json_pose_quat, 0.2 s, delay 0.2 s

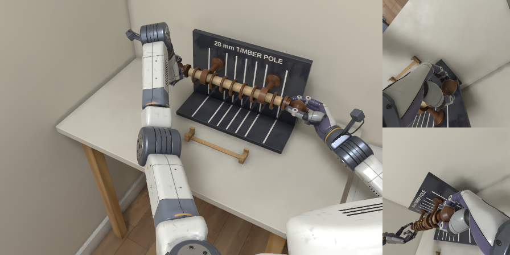R 681 149 180, 13 99 0, 98 -13 -13, 27, tips 14 25 124, 24 67 125, 6 67 126, -10 40 66, -21 39 59. L 731 546 184, 87 -12 -47, 47 -6 88, 37, tips 15 -22 124, 24 -75 125, 6 -73 126, -10 -40 66, -21 -39 59. Base. Camera -138 130 866, 65 28 -71, 38 -93 -2
{"right": {"position": [0.681, 0.149, 0.180], "rotation": [0.501, -0.562, -0.429, -0.500], "gripper": 0.027, "thumb": [0.014, 0.025, 0.124], "index": [0.024, 0.067, 0.125], "middle": [0.006, 0.067, 0.126], "ring": [-0.010, 0.040, 0.066], "little": [-0.021, 0.039, 0.059]}, "left": {"position": [0.731, 0.546, 0.184], "rotation": [0.387, 0.645, 0.566, 0.337], "gripper": 0.037, "thumb": [0.015, -0.022, 0.124], "index": [0.024, -0.075, 0.125], "middle": [0.006, -0.073, 0.126], "ring": [-0.010, -0.040, 0.066], "little": [-0.021, -0.039, 0.059]}, "base": [0.000, 0.000, 0.000]}

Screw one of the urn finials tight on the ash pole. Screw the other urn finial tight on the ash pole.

{"right": {"position": [0.682, 0.150, 0.180], "rotation": [0.611, -0.651, -0.274, -0.356], "gripper": 0.006, "thumb": [0.019, 0.058, 0.112], "index": [0.022, 0.052, 0.120], "middle": [0.006, 0.051, 0.119], "ring": [-0.010, 0.040, 0.061], "little": [-0.020, 0.040, 0.055]}, "left": {"position": [0.731, 0.545, 0.180], "rotation": [0.539, 0.529, 0.459, 0.469], "gripper": 0.018, "thumb": [0.019, -0.058, 0.111], "index": [0.022, -0.055, 0.120], "middle": [0.005, -0.055, 0.119], "ring": [-0.010, -0.040, 0.061], "little": [-0.020, -0.040, 0.055]}}
